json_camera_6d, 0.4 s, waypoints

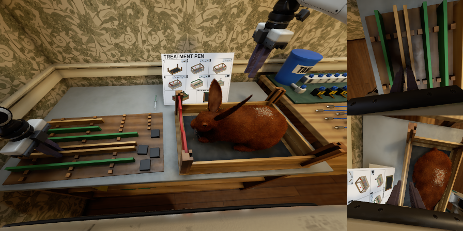R 341 -192 516, 0 65 76, 5 76 -64, 26. L -510 167 515, -1 65 76, -8 -76 64, 9. Base. Head -3 50. Camera 1341, 0 -64 -77
{"right": {"position": [0.341, -0.192, 0.516], "rotation": [0.999, -0.037, 0.036, 0.051, 0.763, -0.645], "gripper": 0.026}, "left": {"position": [-0.510, 0.167, 0.515], "rotation": [-0.997, 0.055, -0.054, -0.076, -0.762, 0.643], "gripper": 0.009}, "base": [0.000, 0.000, 0.000], "head": [-0.053, 0.871]}

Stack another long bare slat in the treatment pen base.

{"right": {"position": [0.303, -0.207, 0.457], "rotation": [0.999, -0.035, 0.036, 0.050, 0.762, -0.645], "gripper": 0.026}, "left": {"position": [-0.498, 0.118, 0.452], "rotation": [-0.997, 0.055, -0.051, -0.075, -0.762, 0.643], "gripper": 0.000}, "base": [0.000, 0.000, 0.000], "head": [-0.051, 0.869]}
